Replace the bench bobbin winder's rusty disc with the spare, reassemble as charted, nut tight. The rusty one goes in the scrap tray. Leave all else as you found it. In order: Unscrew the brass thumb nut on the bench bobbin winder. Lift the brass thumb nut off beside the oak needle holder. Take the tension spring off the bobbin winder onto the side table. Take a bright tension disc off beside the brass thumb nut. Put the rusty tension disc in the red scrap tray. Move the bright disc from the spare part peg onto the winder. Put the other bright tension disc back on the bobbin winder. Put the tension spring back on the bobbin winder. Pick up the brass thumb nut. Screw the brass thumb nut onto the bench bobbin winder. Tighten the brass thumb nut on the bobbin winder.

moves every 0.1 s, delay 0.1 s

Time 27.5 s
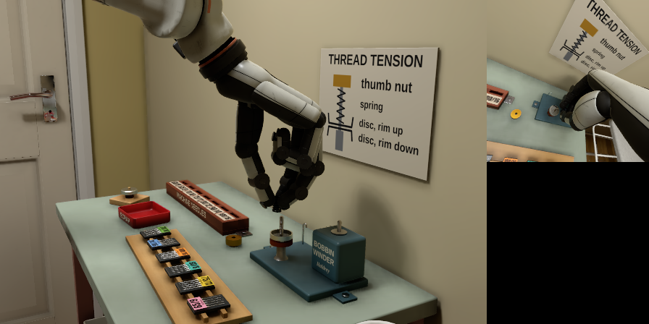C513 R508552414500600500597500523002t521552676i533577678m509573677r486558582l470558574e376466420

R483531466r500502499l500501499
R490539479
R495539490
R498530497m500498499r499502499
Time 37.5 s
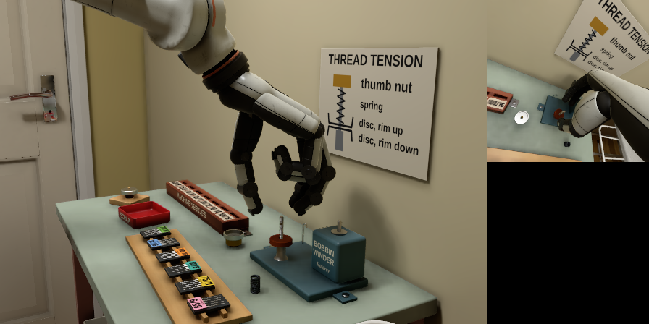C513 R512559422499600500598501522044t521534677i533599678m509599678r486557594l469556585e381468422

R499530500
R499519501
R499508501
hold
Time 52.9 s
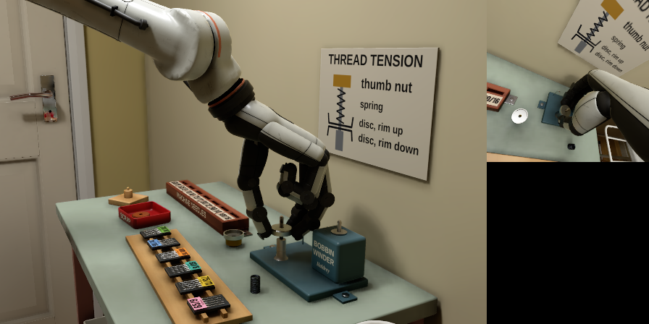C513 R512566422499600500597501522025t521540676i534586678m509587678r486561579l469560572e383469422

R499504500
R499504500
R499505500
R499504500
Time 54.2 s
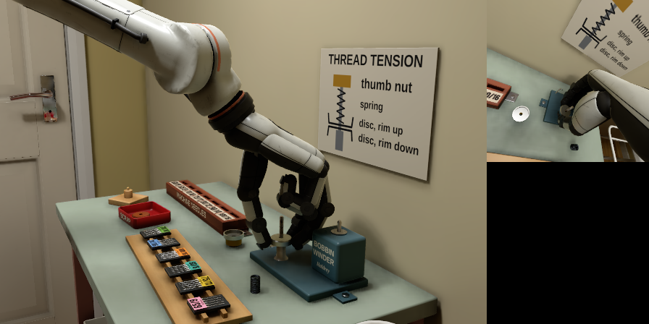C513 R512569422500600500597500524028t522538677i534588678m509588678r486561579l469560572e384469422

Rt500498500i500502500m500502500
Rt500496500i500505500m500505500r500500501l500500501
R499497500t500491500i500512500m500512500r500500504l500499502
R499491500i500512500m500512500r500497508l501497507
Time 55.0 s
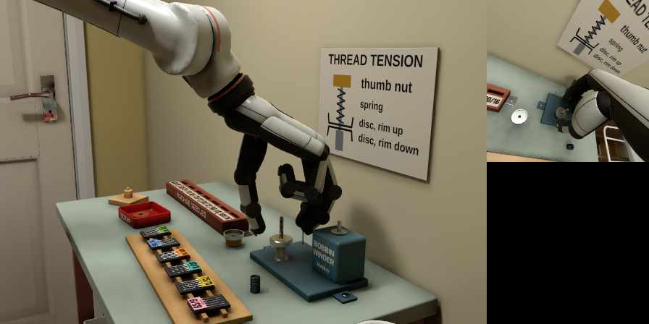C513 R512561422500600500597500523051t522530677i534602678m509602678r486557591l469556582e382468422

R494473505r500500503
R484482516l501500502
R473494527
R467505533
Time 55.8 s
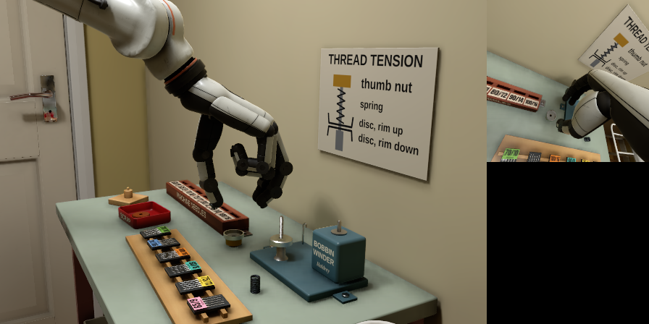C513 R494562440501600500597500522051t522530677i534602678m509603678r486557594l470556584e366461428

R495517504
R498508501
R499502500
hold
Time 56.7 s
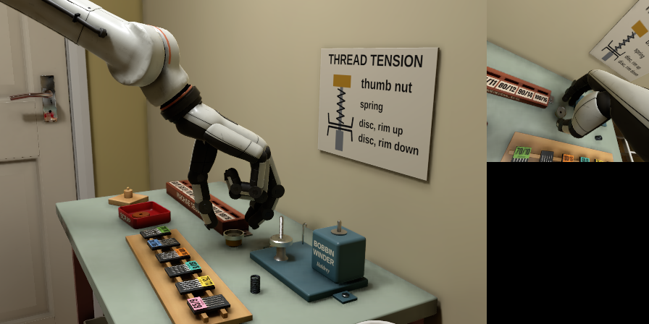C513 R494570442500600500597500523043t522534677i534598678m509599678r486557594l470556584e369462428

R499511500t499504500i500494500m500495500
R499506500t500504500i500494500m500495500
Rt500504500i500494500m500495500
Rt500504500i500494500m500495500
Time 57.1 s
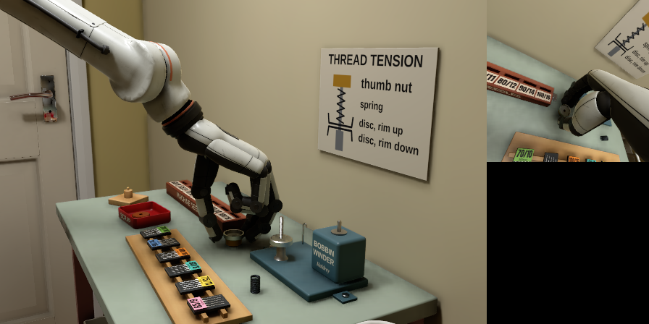C513 R494574442500600500597500523032t521539677i534591678m509593678r486557594l470556584e370463428

Rt500505500i500494500m500495500
Rt500500499i499499500m500495500
Rt501505499i499497499m500499499
Rt501511497i499495498m500497498r500500497l500500497
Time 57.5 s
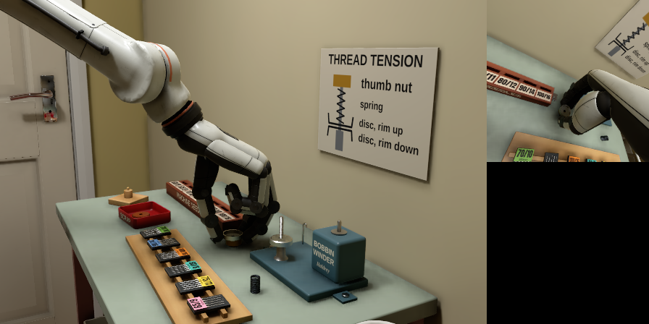C513 R494574442500600500597500523028t521539677i534587679m509588679r486557594l470556584e370463428

Rt501516496i499493497m500496497r500500496
Rm500494498r500500496l501501496
Ri498492498r499500496l501501496
Rr499500496
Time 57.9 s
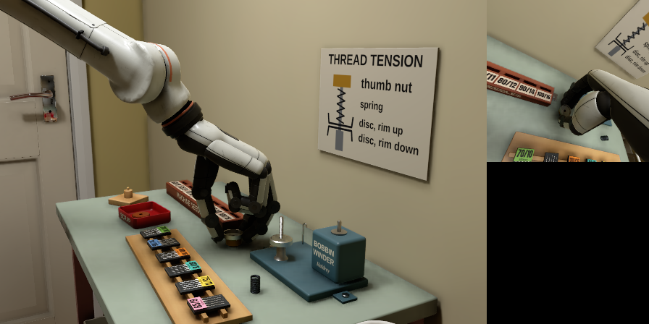C513 R494574442500600500597500523025t521541676i534587678m509589678r486557589l470556580e370463428

R499498499r500501496l500501497
R499494499r500501496l500501497
R499487499
R500479499r500501496l500501497
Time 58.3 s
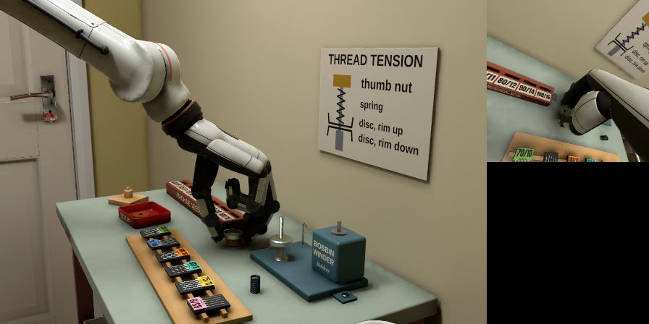C513 R494573441500600500597500523025t521541676i534587679m509589678r486558584l470558576e369462428

R502472497
R510467489r500501497l500501497
R518466479r499502498
R526474470
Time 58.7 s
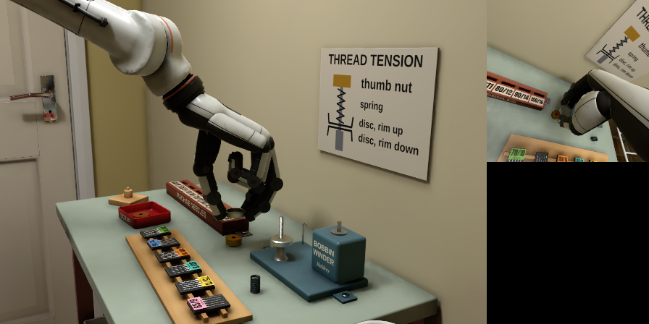C513 R497561438500600500597500523025t521541676i534587679m509589678r486559581l469559573e368462427

R529484467
R527494469
R522500474
R514505484
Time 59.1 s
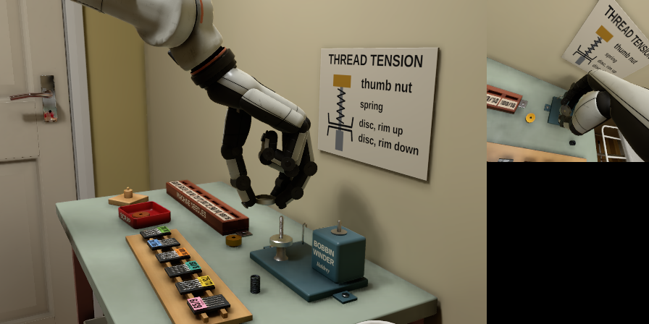C513 R509555425499600500597501523025t521541676i534587679m509589678r486560580l469559572e379466423

R507507493
R501505498
hold
hold
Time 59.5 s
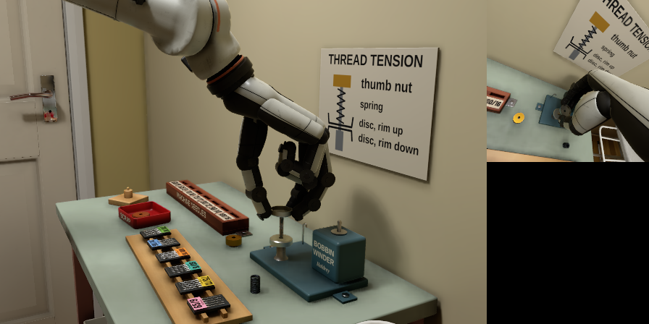C513 R512558422499600500597500523025t521541676i534587679m509589678r486560580l469559572e381468422

hold
hold
R499500501
R499501502
R499501501
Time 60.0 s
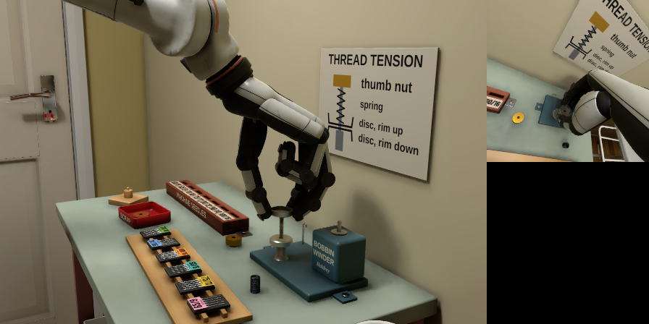C513 R512558422500600500597500523025t521541676i534587679m509589678r486560580l469559572e381468422

R499501500
R499503500
R499504500
R499504500
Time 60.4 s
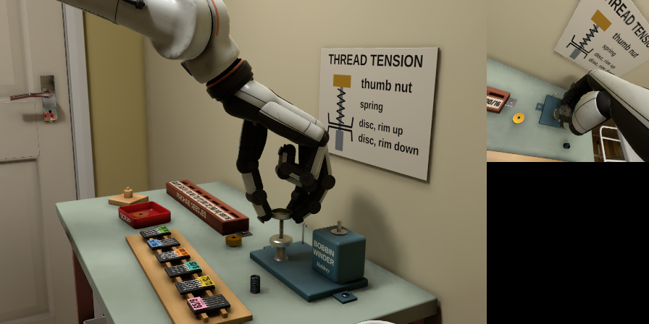C513 R512560422500600500597500523025t521541676i534587679m509589678r486560580l469559572e381468422

R499504500
R499505500
R499504500
R499504500
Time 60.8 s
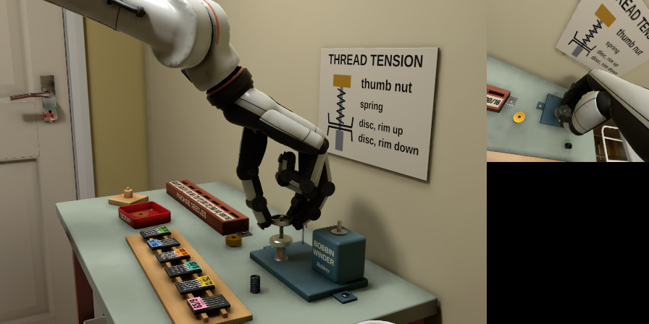C513 R512562422500600500597500523025t521541676i534587679m509589678r486560580l469559572e382468422

R499504500
R499505500
R499504500
R499504500
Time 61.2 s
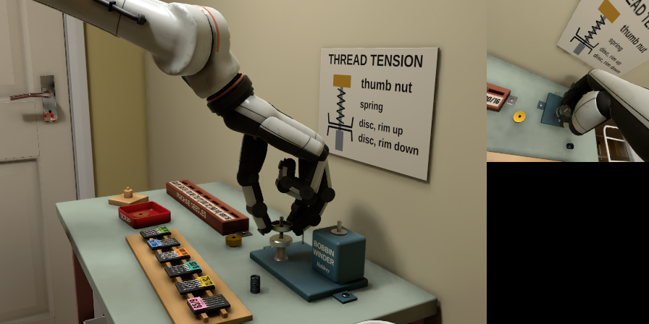C513 R512564422500600500597500523025t521541676i534587679m509589678r486560580l469559572e383469422

R499504500t501513497i499492497m499493497r500501499
R499505500
R499504500
hold
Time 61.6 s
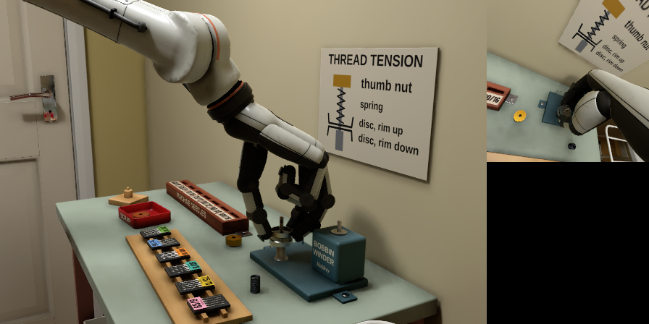C513 R512567422500600500597500523025t521541676i534587678m509588677r486561579l469559572e383469422

R499499500
R499499500
hold
Rt501510498i499494499m500496499
Rt500503499i500498499m500499499
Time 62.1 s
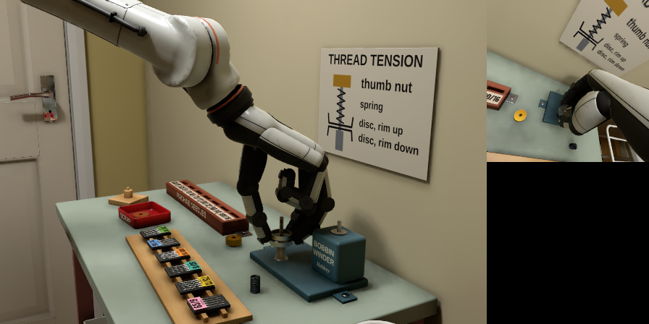C513 R512567422500600500597500523025t521541676i534587678m509588677r486561579l469559572e383469422

R499499500500499500500t500499500i500501500m500501500
Rt500499500m500501500
Rt500499500i500502500m500502500
Rt500498500i500503500m500502500
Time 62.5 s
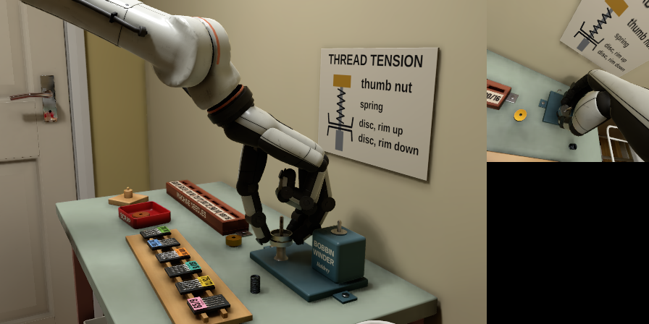C513 R512567422500600500597500524029t521539677i534589678m509590678r486561579l469559572e384469422

Rt500495500i500507500m500506500r500499502l500499502
Rt500496500i500507500r500496505
R499497500t501499500r500497508l501497507
R499491500500501500500l501499504
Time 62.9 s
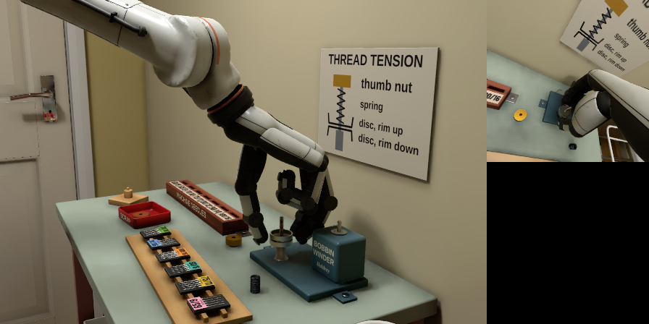C513 R512567422500600500597500523040t521535676i534596678m509596678r486557584l469557575e383469422

R499483500m500501500r500500504l501498507
R499476500t500501500r500500503l501499506
R498473498r500500503
R493475488r500500503
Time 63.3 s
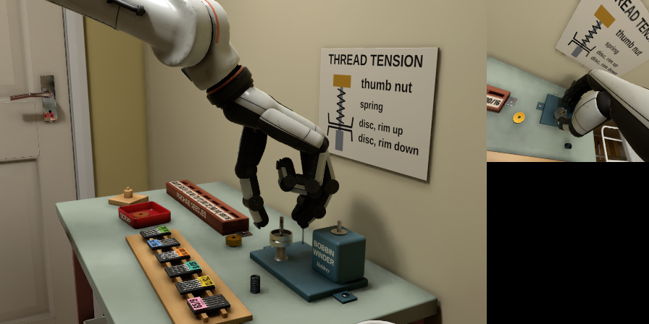C513 R512558422500600500597500523039t521536676i534597678m509597678r486557590l470555583e381468422

R488481477r500500503l500500501
R483495465500501500500r500500503
R480509459
R482523464
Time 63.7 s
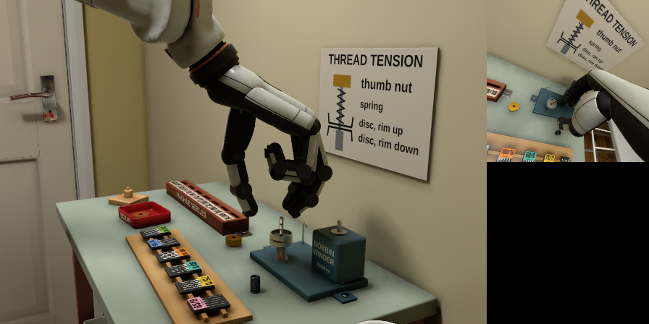C513 R505555408500600500598500522039t521536676i534597678m509597678r486557593l469555584e376465419

R487531475
R493529487
R497520495
R499508499
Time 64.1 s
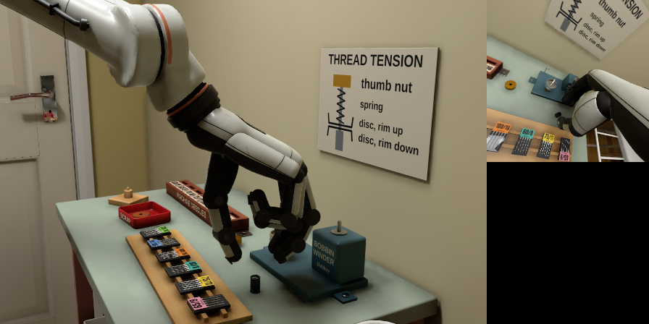C513 R502567401500600500598500522039t521536676i534597678m509597678r486557594l469555584e378467416

hold
R499499501
hold
R499500500t500502500i499497500m500498500
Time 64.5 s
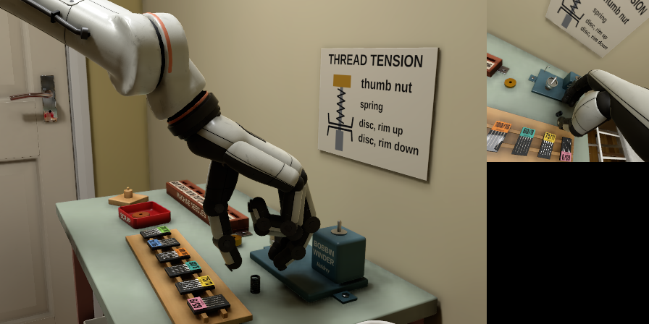C513 R502568401500600500598500522039t521536676i534597678m509597678r486557594l469555584e378467416

R498504500t500505500i499495500m500495500
R497509500i500495500
R497512500t500504500i500495500m500495500
R498512500t500504500i500495500m500495500
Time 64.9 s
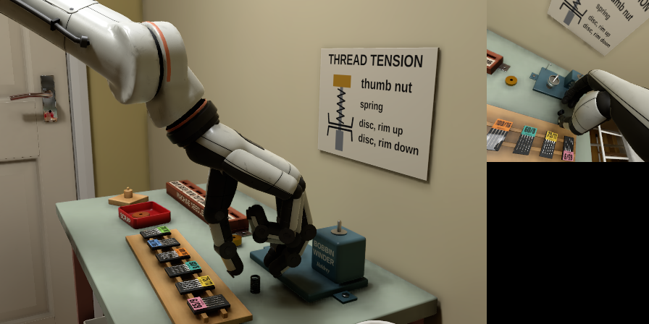C513 R501571401500600500598500522029t522541676i534591678m509591678r486557594l469555584e378467416

R498509500i500495500m500495500
R499505501t500504500i500495500m500495500
Rt500504500i500495500m500495500
R499500500t500504500i500495500m500495500
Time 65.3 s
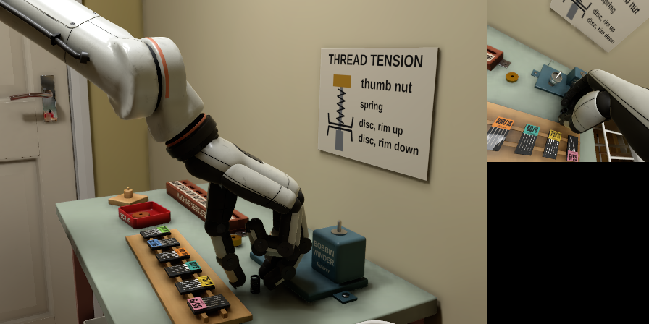C513 R501574401500600500598500522017t522546677i534584678m509585678r486557594l469555584e379467416

Rt499504500i500495500m500495500
Rt499504500i500494500m500495500
Rt500504500i500494500m500495500
Rt500504500i500494500m500495500
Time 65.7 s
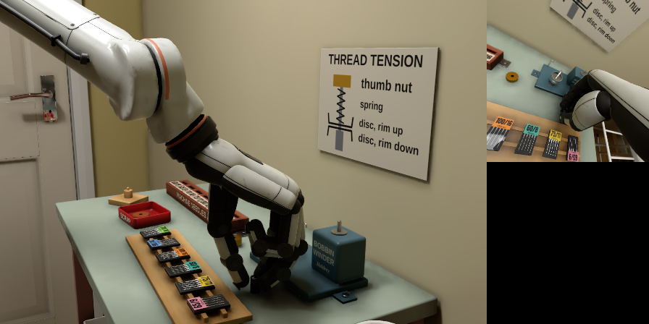C513 R501574401500600500598500522006t521550677i534578678m509579678r486557594l469555584e379467416

Rt501500500m500495500
Rt500503499i499498499m500499499l501500500
Rt500508497i499498498m500499498r500500497l501501498
Rt500512496i499497498m500498498r500500496l501501496
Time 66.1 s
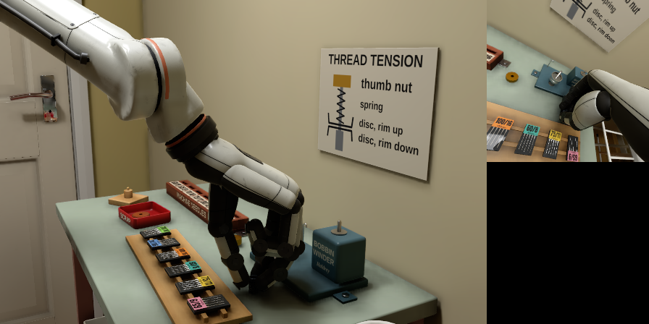C513 R501574401500600500598500522004t521551676i534576678m509577678r486557593l470556584e379467416

R499498500t501510497m500497498r500500496
R499493500i499495498m500495498r500500496l501501496
R499486500r500500496l501501497
R499479501r500501496l501501497
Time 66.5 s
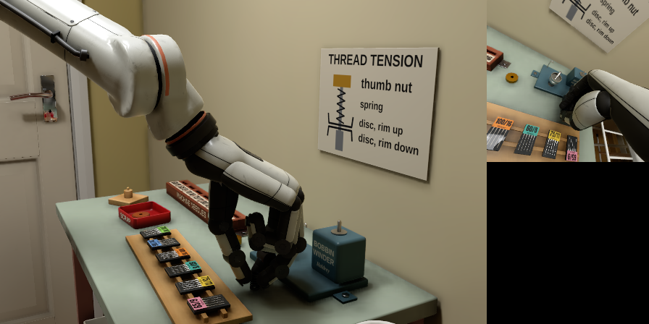C513 R501572401500600500598500522002t522553676i534575678m509577678r486557587l470557579e378467416

R500472503r500501496l500501497
R503464509
R507459516t500508498r499501496l500501497
R513466528
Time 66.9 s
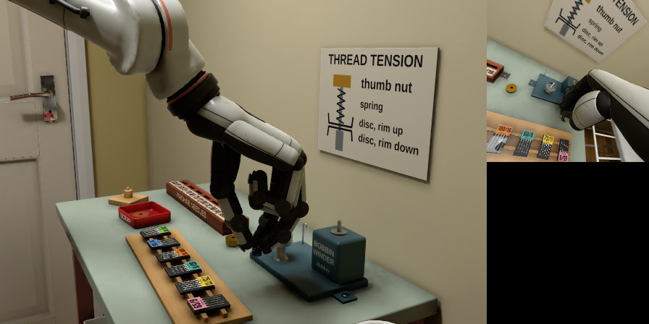C513 R503558405500600500598500522002t522553676i534575678m509577678r486558583l470558575e375465418

R517477536i499496499r499501497l500501497
R517490537
R514498531r500502498
R509505520
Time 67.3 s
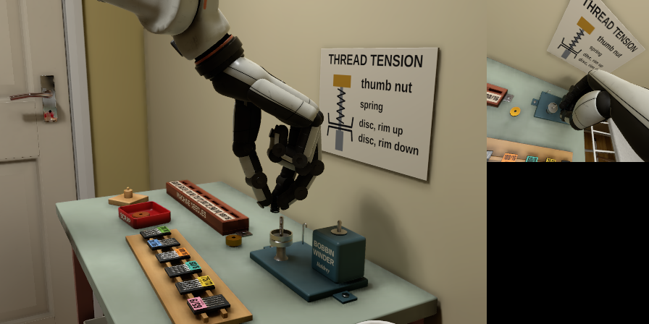C513 R510552419499600499598501522002t522553676i534575678m509577678r486559580l469560572e379466422

R504507510
R500505503
hold
hold
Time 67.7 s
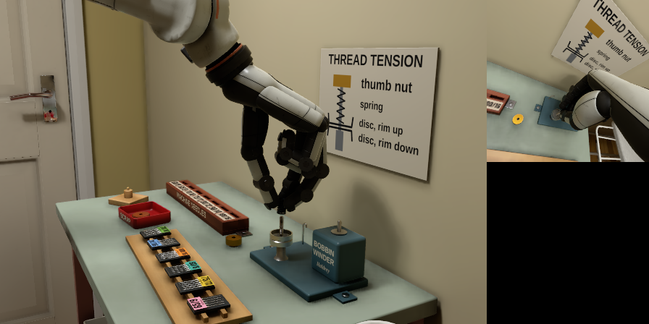C513 R512554422500600500598500522002t522553676i534575678m509577678r486560580l469560572e380467423

hold
hold
R498500499
R498501499
R499501500
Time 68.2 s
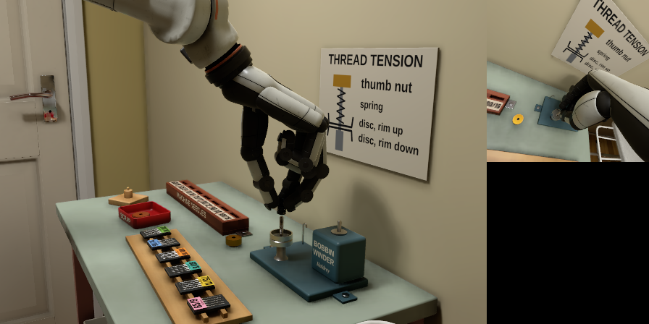C513 R511554422500600500598500522002t522553676i534575678m509577678r486560580l469560572e380467423

R499502500
R499503500
R499504500
R499504500
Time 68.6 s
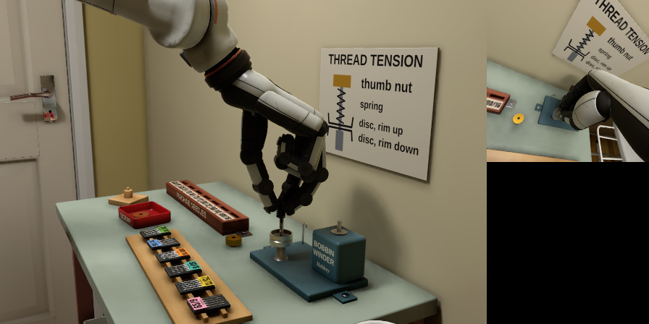C513 R511556422500600500598500522002t522553676i534575678m509577678r486560580l469560572e380467423

R499504500
R499504500
R499504500
R498504500
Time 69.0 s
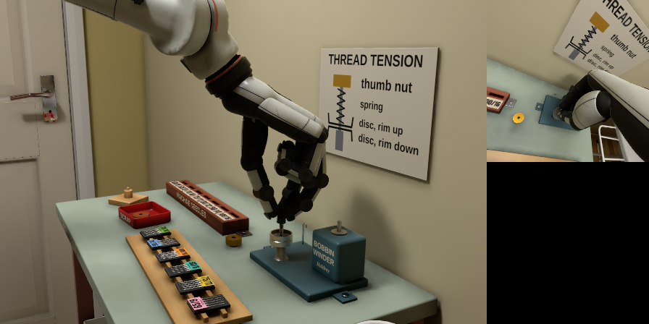C513 R512558422500600500598500522002t522553676i534575678m509577678r486560580l469560572e381468422

R498504500
R499504499
R500504499
R499504500
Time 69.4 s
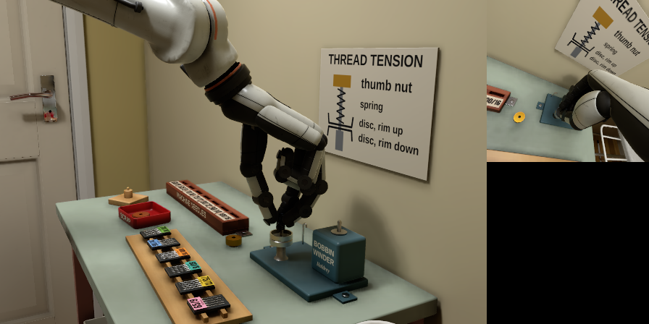C513 R511561422500600500598500522002t522553676i534575678m509577678r486560580l469560572e381468422

R499504500
R499504500
R499503500
hold
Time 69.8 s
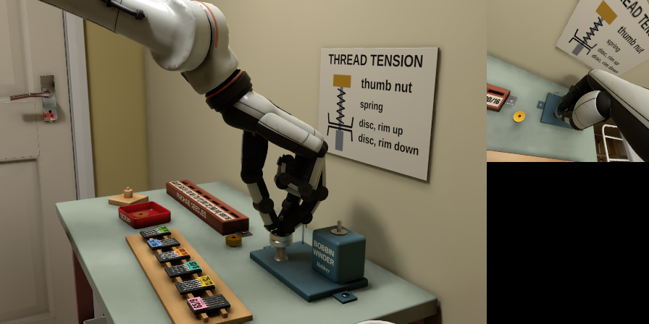C513 R512563422500600500598500522002t522553676i534575678m509577678r486560580l469560572e382468422

hold
hold
R499499500500499500500t500504499i499498499m500498499
R499499500500498500500t500499500i500499500m500499500
Ri500501500m500501500
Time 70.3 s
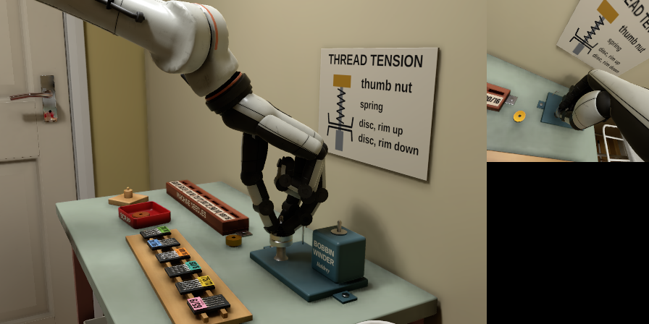C513 R512563422500600500597500523003t521552676i534576678m509577678r486560580l469560572e382468422

Rt500499500i500502500m500502500
Rt500499500i500503500m500503500
Rt500497500i500503500m500503500
Rt500492500i501513500m500511500r500500504l501498504
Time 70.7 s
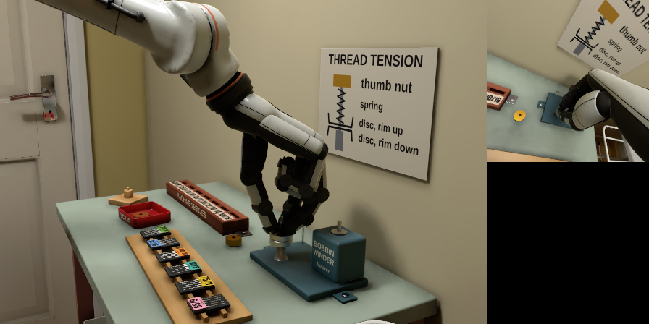C513 R512563422500600500597500524007t521550676i534578678m509580678r486560580l469560572e382468422

R498497500t500487500i500516500m500514500r500498505l500498504
R498491500500501499500t500487500i499516500m500514500r500496506l501497508
R498484500t500492500r500498507l500499505
R497477502500501500500t500497500r500499506l500500504
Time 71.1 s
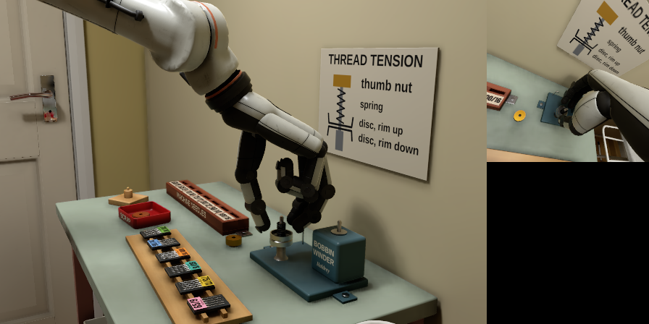C513 R511561422500600500597500523037t521537676i534596678m509595678r486557586l469556579e381467422

R493476507r500501505l500500502
R482484519r500500503l501500502
R472496530r500500503l501500502
R467507535l501500502
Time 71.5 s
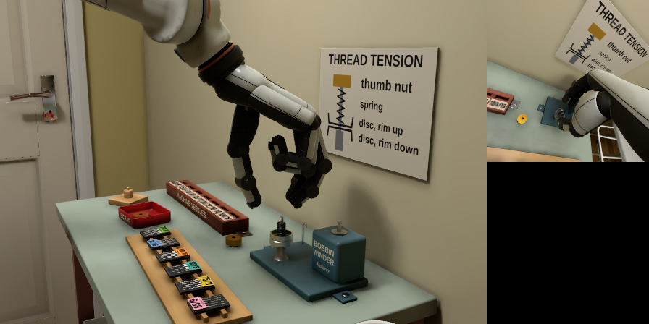C513 R506553428500600500598500522041t521535676i533598678m509597678r486557592l469556582e373464425

R469516533l500499502
R476525525
R484530516
R491527508
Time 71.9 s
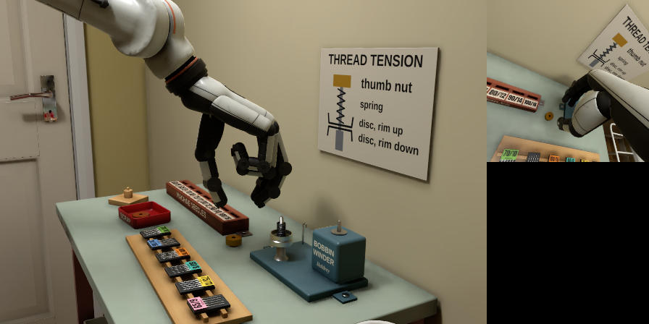C513 R495562440501600499598499522041t521535676i533598678m509597678r486557594l469556584e366461428

R496519503l501500500
R499508501
R500502500
hold
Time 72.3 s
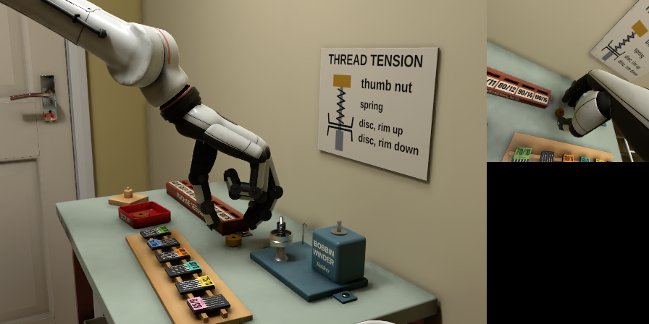C513 R493569442500600500598500522041t521535676i533598678m509597678r486557594l470556584e367462428

hold
R499504499t500502500i500497500m500497500
R498510499t500505500i500495500m500495500
R498515500i500495500m500495500
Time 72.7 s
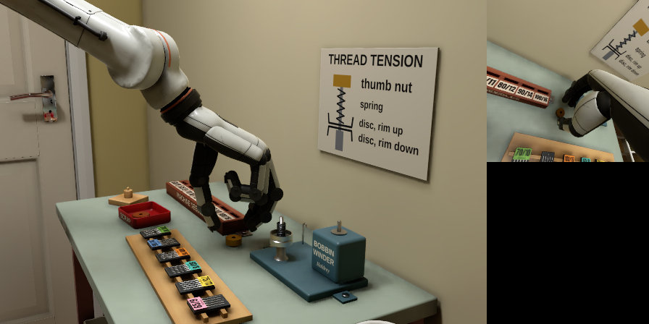C513 R493571441500600500598500522036t521537676i533595678m509594678r486557594l470556584e368462428

R499514500t500504500i500495500m500495500
R500510500t500504500i500495500m500495500
R500505500i500495500m500495500
Rt500504500i500495500m500495500
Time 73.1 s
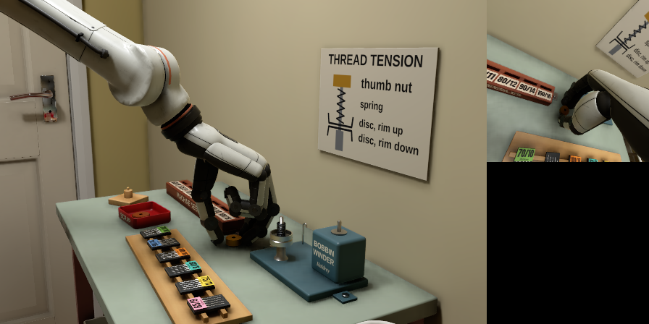C513 R493576442500600500598500522024t521543676i533588678m509588678r486557594l470556584e370463428

Rt500504500i500495500m500495500
Rt500504500i500494500m500495500
Rt500501500i500499500m500499500
Rt500505499i500498499m500498499r500500499l500500499
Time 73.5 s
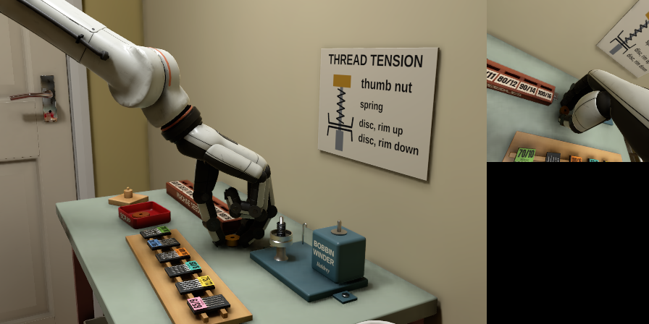C513 R493576442500600500598500522020t521543677i534584679m509584679r486557594l470556584e370463428

Rt501509497i499497498m500497498r500500496l500500496
Rt501511497i499496498m500496498l501501496
Rr500500496l501501496
R499498499i499494499m500494498r500500496l501501496
